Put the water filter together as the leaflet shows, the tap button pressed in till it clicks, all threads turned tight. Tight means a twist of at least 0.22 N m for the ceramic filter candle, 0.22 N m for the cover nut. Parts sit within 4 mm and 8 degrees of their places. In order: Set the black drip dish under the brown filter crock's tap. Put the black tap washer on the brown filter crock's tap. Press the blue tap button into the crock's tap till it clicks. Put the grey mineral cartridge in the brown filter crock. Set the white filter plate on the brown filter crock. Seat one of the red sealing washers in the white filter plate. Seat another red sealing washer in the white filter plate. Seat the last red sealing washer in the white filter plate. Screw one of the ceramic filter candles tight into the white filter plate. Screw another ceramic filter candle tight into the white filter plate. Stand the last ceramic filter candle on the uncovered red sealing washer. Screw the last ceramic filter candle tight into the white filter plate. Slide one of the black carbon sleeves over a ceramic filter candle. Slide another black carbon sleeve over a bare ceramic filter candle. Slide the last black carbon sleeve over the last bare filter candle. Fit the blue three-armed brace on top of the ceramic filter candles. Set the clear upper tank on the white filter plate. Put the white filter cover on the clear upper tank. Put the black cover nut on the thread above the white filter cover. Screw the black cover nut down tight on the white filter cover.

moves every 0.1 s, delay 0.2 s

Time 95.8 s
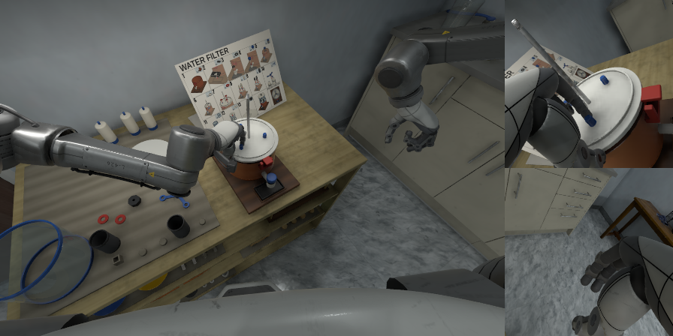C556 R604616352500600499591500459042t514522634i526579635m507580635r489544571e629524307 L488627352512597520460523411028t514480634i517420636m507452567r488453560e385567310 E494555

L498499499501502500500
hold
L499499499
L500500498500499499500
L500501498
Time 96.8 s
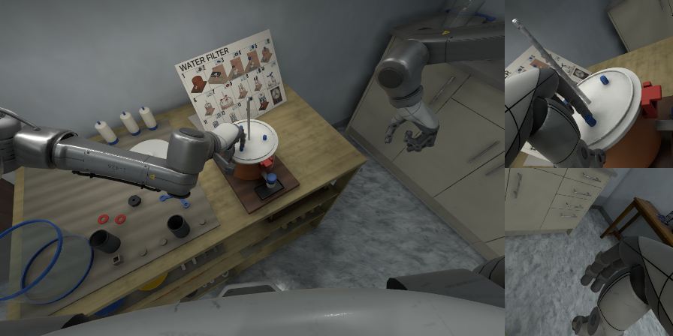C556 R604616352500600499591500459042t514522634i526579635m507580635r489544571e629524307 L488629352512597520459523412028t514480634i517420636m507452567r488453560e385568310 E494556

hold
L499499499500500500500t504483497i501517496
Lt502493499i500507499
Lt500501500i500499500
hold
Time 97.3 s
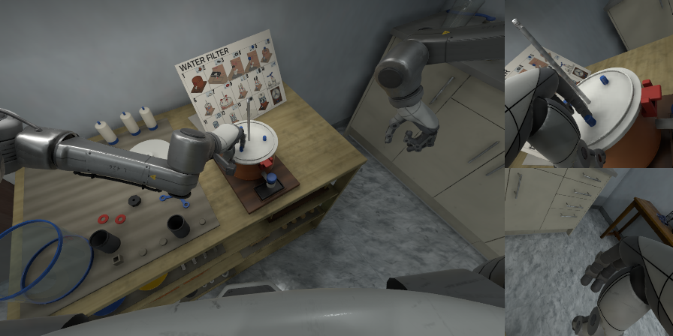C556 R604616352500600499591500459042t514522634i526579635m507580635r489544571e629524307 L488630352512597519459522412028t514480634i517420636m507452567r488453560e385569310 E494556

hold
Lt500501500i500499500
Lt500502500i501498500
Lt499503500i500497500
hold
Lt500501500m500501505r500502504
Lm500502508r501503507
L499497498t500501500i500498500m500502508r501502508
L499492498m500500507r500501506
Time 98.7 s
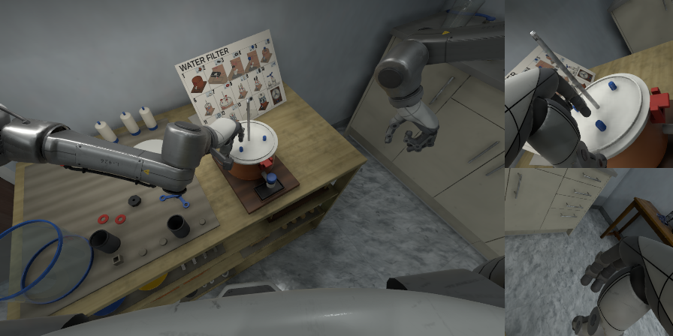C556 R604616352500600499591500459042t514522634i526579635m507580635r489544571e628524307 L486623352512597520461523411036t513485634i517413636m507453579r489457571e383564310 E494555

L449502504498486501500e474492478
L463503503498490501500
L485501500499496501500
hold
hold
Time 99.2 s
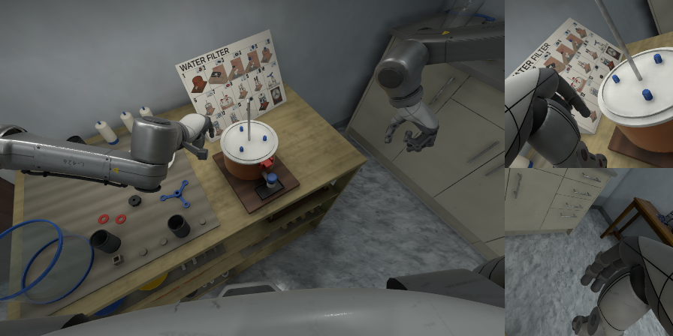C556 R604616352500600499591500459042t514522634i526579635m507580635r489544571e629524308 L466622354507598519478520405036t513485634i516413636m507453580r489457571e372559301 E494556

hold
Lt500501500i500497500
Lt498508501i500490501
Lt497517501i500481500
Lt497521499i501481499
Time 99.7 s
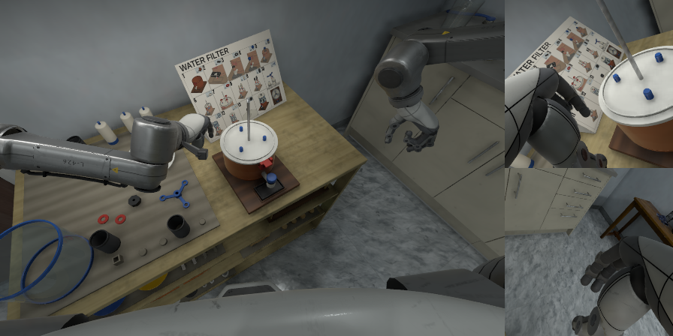C556 R604616352500600499591500459042t514522634i526579635m507580635r489544571e629524307 L466622354507598519478520404037t513486634i516412636m507453580r489457571e372559301 E494555

Lt498516498i501485498
Lt499509498
hold
hold
L475503502500493500500t501497500i500501500
L450506505499486500500t501493501i499504501
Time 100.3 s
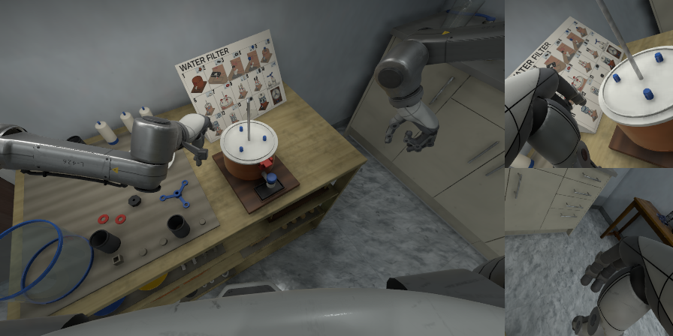C556 R604616352500600499591500459042t514522634i526579635m507580635r489544571e629524307 L466622354507598519478520404072t509510633i517389635m507453580r489457571e372559301 E494555

L440507505498484500500t502490501i500507500e477493473
L440507505498483500500t502490500i500507499e479488475
L441507505497483501500t502489500i500507499
L442507505497483501500t502490496i500507499
L443507505498484500500t503490493i500508496
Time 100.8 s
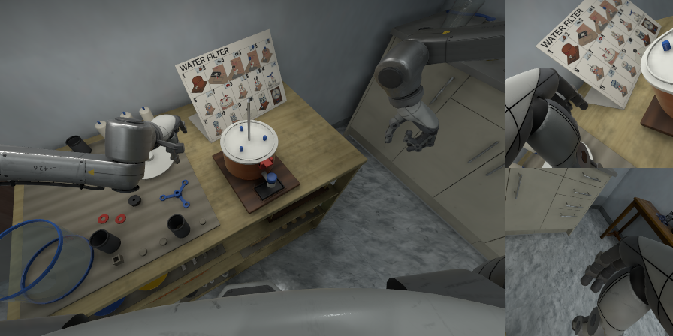C556 R604616352500600499591500459042t514522634i526579635m507580635r489544571e629524307 L443625357503598517501517401058t510500634i516399636m507453580r489457571e362556289 E494556

L442507506498484500500t503490490i500510492e488490480
L441506505498483500500t503490492i500510490e491489484
L442506505498483500500t502490495i500510492e492493485
L442507505498484500500i500505496e494496488
L442506506498484500500i500504498e495494491
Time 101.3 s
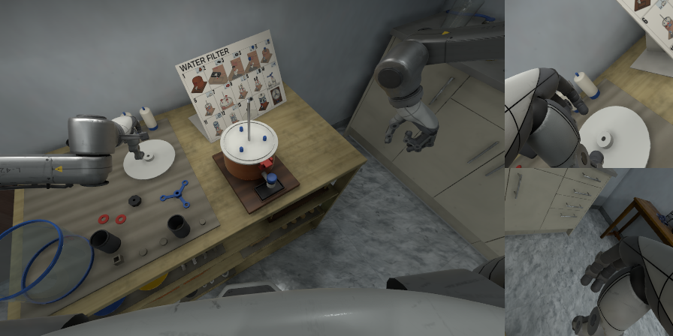C556 R604616352500600499591500459042t514522634i526579635m507580635r489544571e629524308 L410630360499599512531512406033t514483624i516414628m507453580r489457571e354551276 E494555

L442506506498484500500i500504500e497496493
L442507505498484500500t498505504i500504499e498497495
L442506505498483500500t499506501i500501500
L442507505498483500500t500502499i500501500
L442507506499484499500t501498498
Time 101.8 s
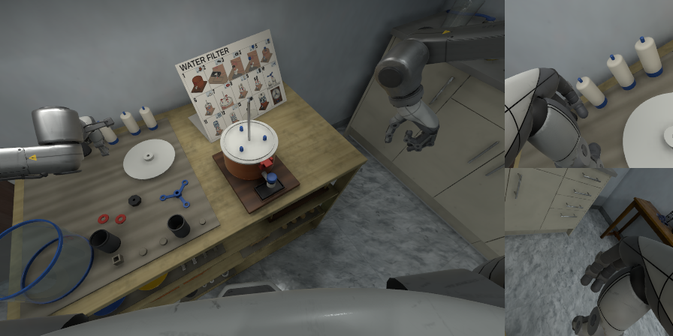C556 R604616352500600499591500459042t514522634i526579635m507580635r489544571e629524307 L378634363497600507559507419024t515477623i517422623m507453580r489457571e351548270 E494555

L442507506499484499500t501496499
L443508505499484500500t500498500i500501500e504506510
L445512505499484500500t500494499i501506499m500500499r500500498e506510513
L451519505499486499500t500499500i500499500m500500501r500499500e508517517
L458527504499488499500t500499500i500498500r500500501e511522521
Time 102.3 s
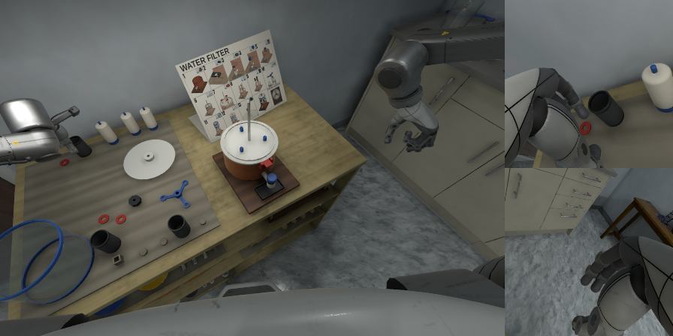C556 R604616352500600499591499459042t514522634i526579635m507580635r489544571e629524308 L345639366499600502581503441024t515478622i517423623m507453580r489457571e352549270 E494555

L469533503500491500500r500500501
L479535501500494501500
L489526500500496502500
L496516499
L500507499
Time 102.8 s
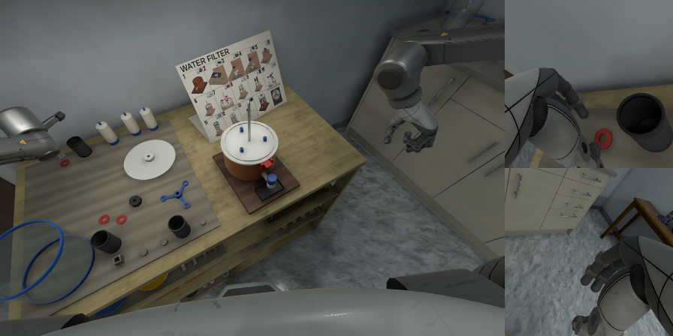C556 R604617352500600499591499459042t514522634i526579635m507580635r489544571e629524307 L324654368501600500591499459022t515476622i517423623m507453580r489457571e356561278 E494555

hold
L501500499500500500500
hold
hold
L501501500
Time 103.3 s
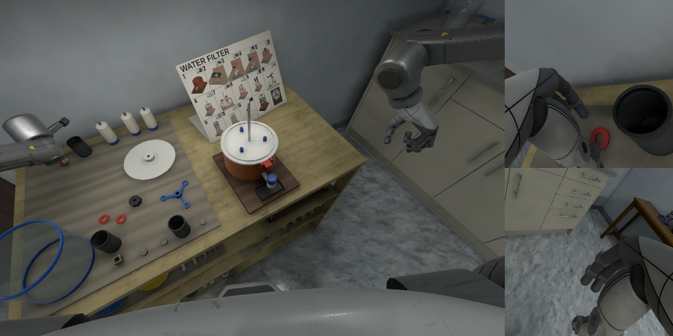C556 R604617352500600499591499459042t514522634i526579635m507580635r489544571e629524308 L323659369500600500592500461022t515476622i517423623m507453581r489457571e358565280 E494556

L501504500
L502508500
L502512500
L502510500
L501506499
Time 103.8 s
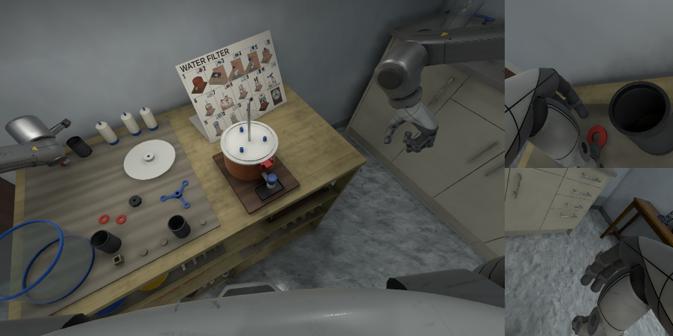C556 R604617352500600499591499459042t514522634i526579635m507580635r489544571e629524308 L323662369500600500592500461022t515476622i517423623m507453581r489457571e359566281 E494555

hold
hold
hold
Lt501496500i500503501
Lt501495500i500504501
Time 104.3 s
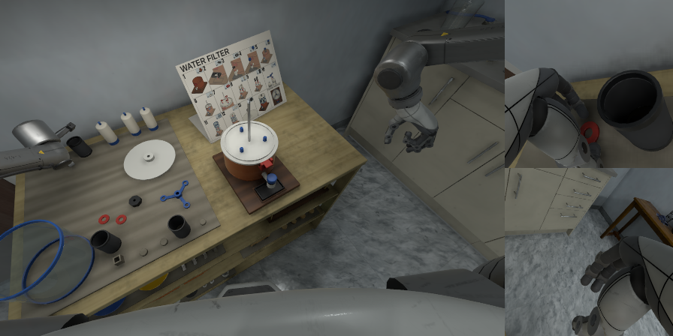C556 R604617352500600499591499459042t514522634i526579635m507580635r489544571e629524308 L324665369500600500592500461022t515476622i517423623m507453581r489457571e360569282 E494556

Lt501495500i500505500
Lt501495500i501506500
Lt501495500i501506500
Lt501495500i501505500
Lt500499499i500501499
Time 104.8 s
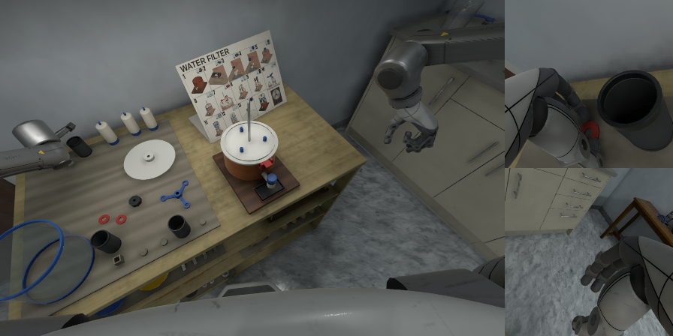C556 R604617352500600499591499459042t514522634i526579635m507580635r489544571e629524308 L324665369500600500592500461013t516470622i518429624m507453581r489457571e360569281 E494556

Lt500496499i500504498m500500498r500500498
Lt500495498i500505497m500500496r500500497
Lt500495499i501505498r500500497
L500498499t500495499m500500497r500500497
L500495499t500495499m500500497r500500497
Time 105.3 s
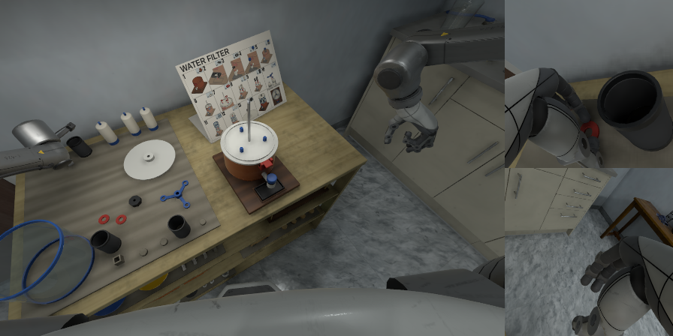C556 R604617352500600499591499459042t514522634i526579635m507580635r489544571e629524308 L324665369500600500592500461011t517469622i518430624m507453578r489457569e360569282 E494555

L501489499t500495499m500500497r500500497
L501483499
L500483499m500500497r500499497
L501487499
L501492499m500500497e500494503
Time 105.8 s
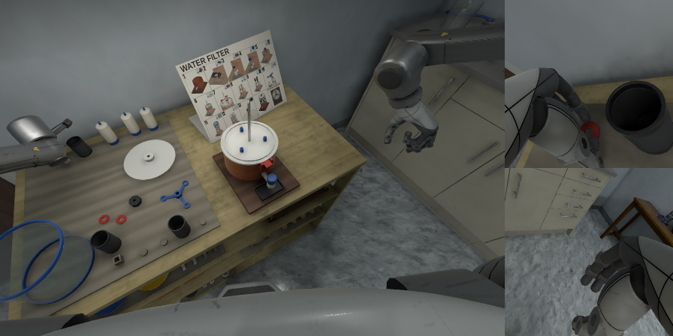C556 R604617352500600499591499459042t514522634i526579635m507580635r489544571e629524307 L323660369500600500592500461011t516469622i518430623m507453574r489456565e359566280 E494555

L500496499m500499498r500499499
hold
hold
hold
L502493499
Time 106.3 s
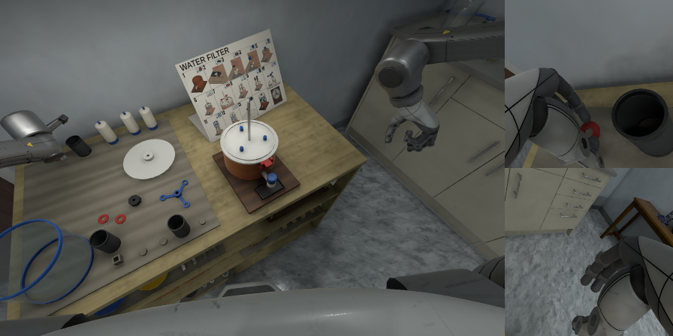C556 R604616352500600499591499459042t514522634i526579635m507580635r489544571e629524307 L324657369500600500592500461012t516469623i518430623m507452570r489455562e358562280 E494556

L505485499500501500500
L512476498500502500500
L520469497500502500500
L531468496500503500500
L542471496500505500500e496480495
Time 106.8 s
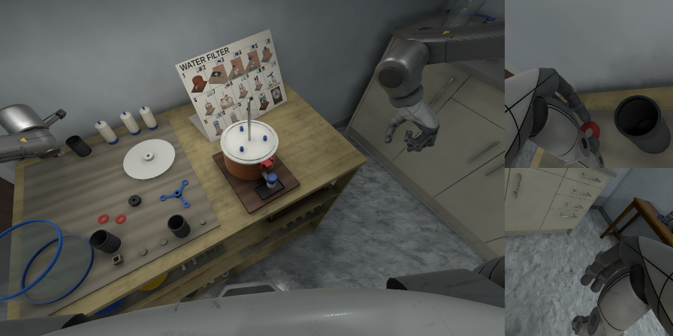C556 R604616352500600499591499459042t514522634i526579635m507580635r489544571e629524307 L327649369500600500591500459012t516469623i518430623m507452570r489455562e356558278 E494555

L551480495499506499500e499484500
L557487495499507499500
L560491495499507499500
L559492495499507499500
L560492495499507499500e506500512
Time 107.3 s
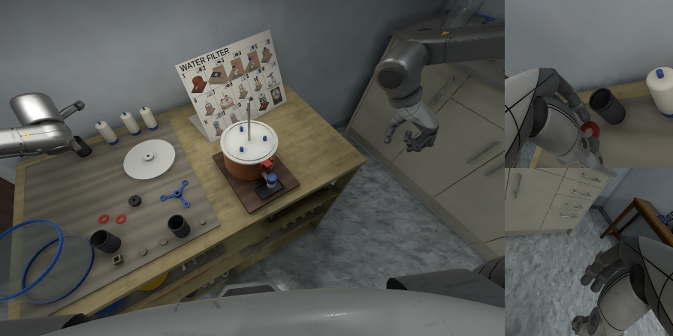C556 R604616352500600499591499459042t514522634i526579635m507580635r489544571e629524308 L353638367499600501587501450012t516469623i518430623m507452570r489455562e353550274 E494555

L561492494499507500500e508502516
L561492494500507500500e509503517
L561493495500507499500e511504520
L561492495499507499500e513505522
L560492495499507500500e516506525
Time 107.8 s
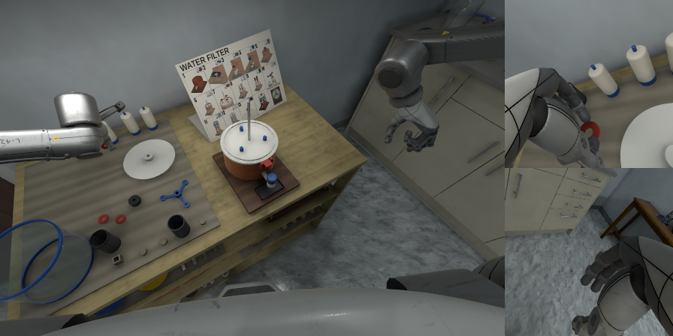C556 R604616352500600499591499459042t514522634i526579635m507580635r489544571e629523307 L385634365499600501579501439012t516469623i518430623m507452570r489455562e356549280 E494555

L560492495499507500500e520506529
L560492494499507499500e521508528
L559492494499507499500e524509529
L559491495500507500500e526507530
L559492494500507500500e531507532
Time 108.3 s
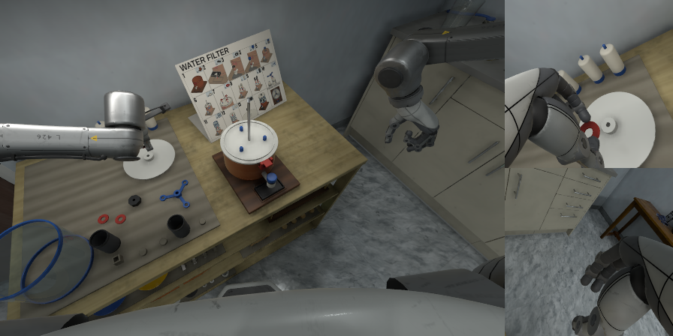C556 R604616352500600499591499459042t514522634i526579635m507580635r489544571e629524307 L418630362500600500571500429012t516469623i518430623m507452570r489455562e364553293 E494556

L559492494500507500500e534505532
L559492495499507500500e537506531
L559492495499507499500e539507529
L558492494500507499500e541506527
L558491494500507500500e544503526
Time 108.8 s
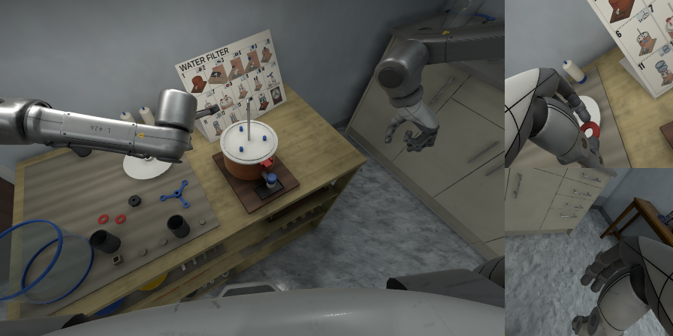C556 R604616352500600499591500459042t514522634i526579635m507580635r489544571e629524307 L451626360500600500561500421012t516469623i518430623m507452570r489455562e381556310 E494555

L558493494500507500500e546502524
L556495495500507499500e546504520
L548499495500506499500e541506515
L538502495500505499500e535505511
L524504496500503499500e522505506
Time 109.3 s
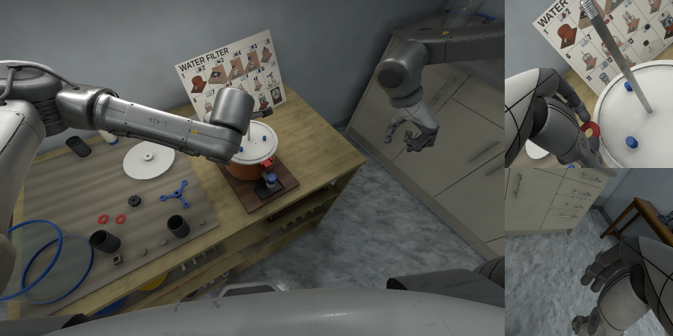C556 R604616352500600499591500459042t514522634i526579635m507580635r489544571e628524307 L482623357500600500550500413012t516469623i518430623m507452570r489455562e405558323 E494555

L512504498500502499500
L504502499
L500500499
hold
hold
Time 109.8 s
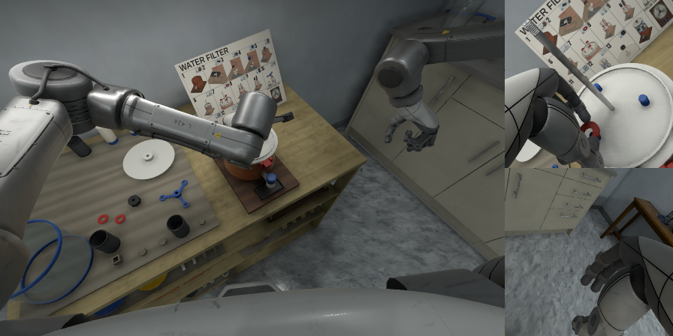C556 R604616352500600499591500459042t514522634i526579635m507580635r489544571e628524307 L492624357500600499546499411012t516469623i518430623m507452570r489455562e416560327 E494555

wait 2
L498499498
L497499498
hold
L499499499
hold
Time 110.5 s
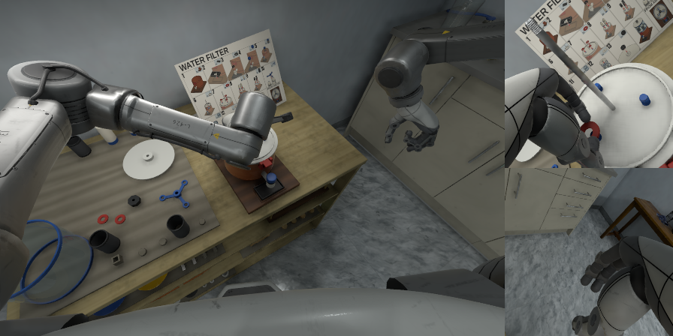C556 R604616352500600499591500459042t514522634i526579635m507580635r489544571e628524307 L492624356500600499546499411012t516469623i518430623m507452570r489455562e415560326 E494555

hold
L499501499501500501500
L499502499
L500503499
L500503499
L499503499
L499503499
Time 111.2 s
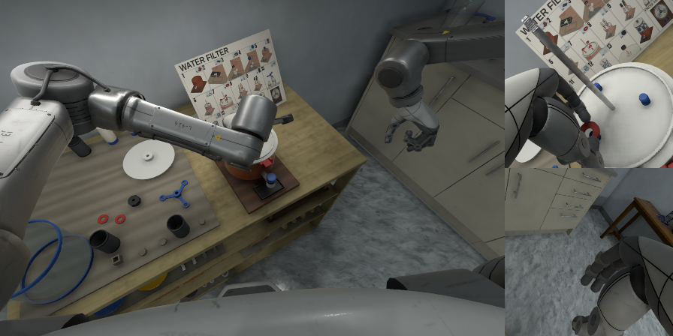C556 R604616352500600499591500459042t514522634i526579635m507580635r489544571e628524307 L492625357499600500546500411012t516469623i518430623m507452570r489455562e416561326 E494555

L499504499
L499506498
L499507498
L499507499
L499505499
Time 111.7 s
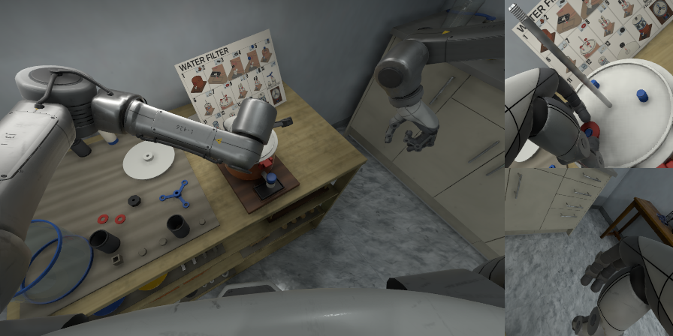C556 R604616352500600499591500459042t514522634i526579635m507580635r489544571e628524307 L492628357499600500546500411012t516469623i518430623m507452570r489455562e416563326 E494555

L499503499
hold
hold
Li500503499
Lt500499500i500501500
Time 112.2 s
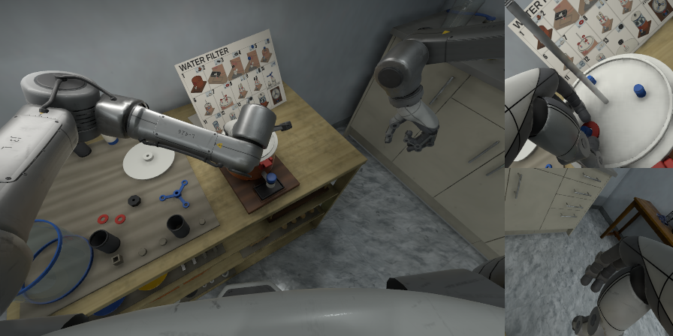C556 R604616352500600499591500459042t514522634i526579635m507580635r489544571e628524307 L492631357499600500546500411012t517469622i518430623m507452570r489455562e416564326 E494555

Lt500501500i500499500
hold
Lt500502500i500499500
Lt500503500i500498500m500500501r500500501
Lt499506500i499495500m500501505r500501505
Li499495500m500501507r500501506
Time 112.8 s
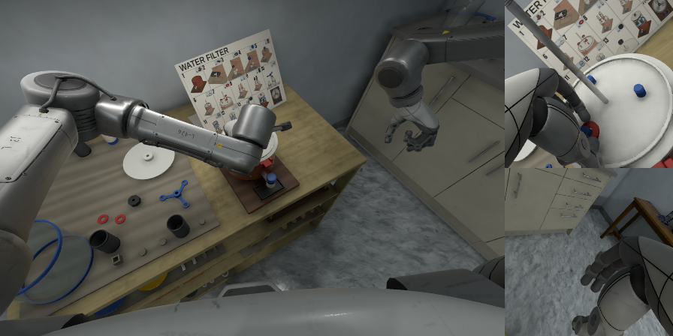C556 R604616352500600499591500459042t514522634i526579635m507580635r489544571e628524307 L492631357499600500546500411013t516470622i518429624m507452570r489455562e416564326 E494555

Lm500501507r500501506
Lm500500505r500501504
L500498499t500501500i500499500r500501503
L500495499i500499500
L498491499m500500501
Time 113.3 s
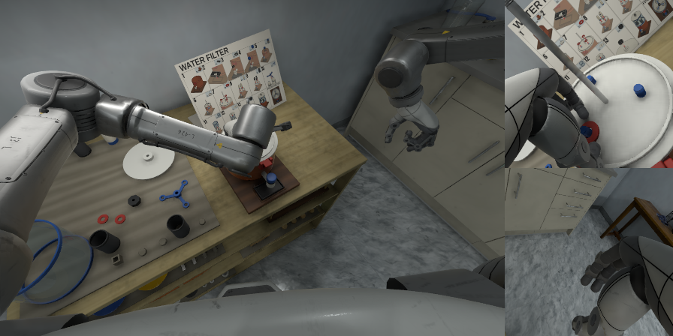C556 R604616352500600499591500459042t514522634i526579635m507580635r489544571e628524307 L492631357499600500546500411021t515475622i517423624m507453579r489456570e416565326 E494555

L492486498500499500500
L484483497500498500500
L471486497500496500500e477488495
L459493496500494500500e467491490
L449501494500493500500e459498484
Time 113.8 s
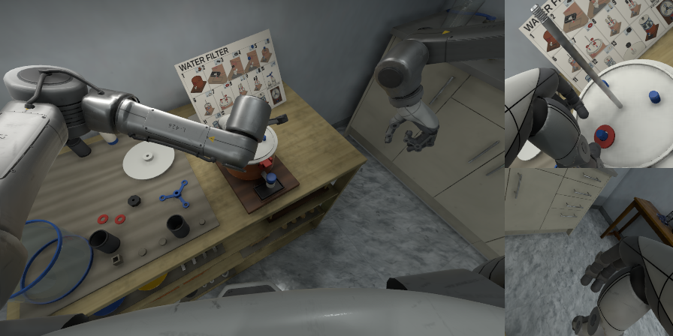C556 R604616352500600499591500459042t514522634i526579635m507580635r489544571e628524307 L487625356500600500548501412022t515476622i517422624m507453580r489457571e413562325 E494555

L443509492500493500500e455501479
L443514490500493500500e456503476
L444516488500492500500e459504474
L445518485500492501500e461505472
L447519482500493501500e462506469
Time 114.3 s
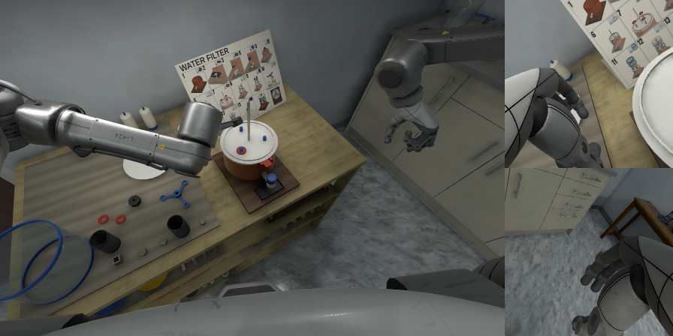C556 R604616352500600499591500459042t514522634i526579635m507580635r489544571e629524307 L459629353500600501559500419022t515476622i517422624m507453580r489457571e391560316 E494555

L447519479500493500500e464503467
L448520475499492500500
L450519472499492500500
L452519469500492500500e471501463
L454519467500492500500e474499463
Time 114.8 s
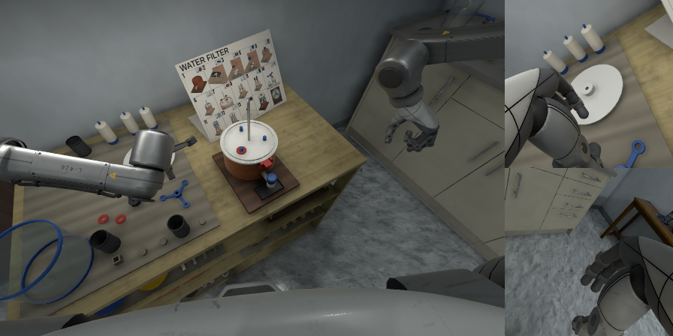C556 R604616352500600499591500459042t514522634i526579635m507580635r489544571e629524307 L430639342500600500570500429022t515476622i517422624m507453580r489457571e370562298 E494556

L456519465500493500500e476498462
L457519463500493501500
L460520463500493500500
L467520468500494500500
L474518475500495500500
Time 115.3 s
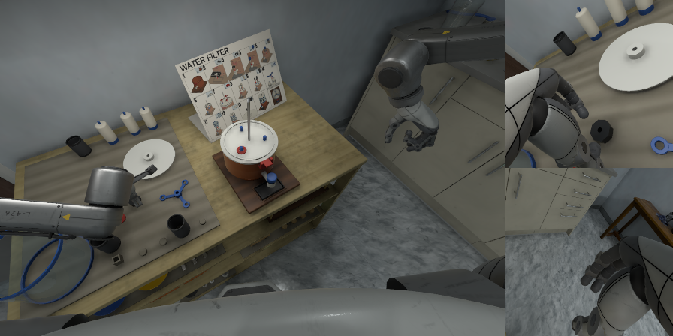C556 R604616352500600499591500459042t514522634i526579635m507580635r489544571e629524307 L406650323500600500579500439022t515476622i517422624m507453580r489457571e355562276 E494556

L484514484
L492510492500499500500e499500497
L497505496
L500501499
hold
